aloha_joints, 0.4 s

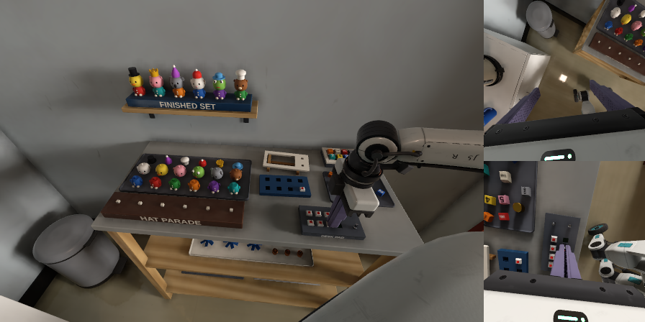R joints 91 95 -107 131 -100 79 -20, 286 -391 39, 0 0 -100, -83 55 0, 3. L joints 128 42 -114 76 -64 100 -150, 508 303 312, 0 0 -100, 0 -100 0, 128. Torso joints 322. Base. Head -29 42. Camera 143 -39 518, 65 -36 -67, -48 -88 0
[2.240, 0.734, -1.990, 1.329, -1.117, 1.740, -2.611, 1.00, 1.593, 1.665, -1.862, 2.289, -1.753, 1.371, -0.341, 0.02, 0.322, 0.000, 0.000, 0.000, -0.500, 0.736]

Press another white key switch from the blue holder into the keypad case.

[2.236, 0.722, -1.989, 1.315, -1.115, 1.743, -2.613, 1.00, 1.559, 1.646, -1.892, 2.262, -1.782, 1.318, -0.341, 0.00, 0.321, 0.000, 0.000, 0.000, -0.500, 0.736]
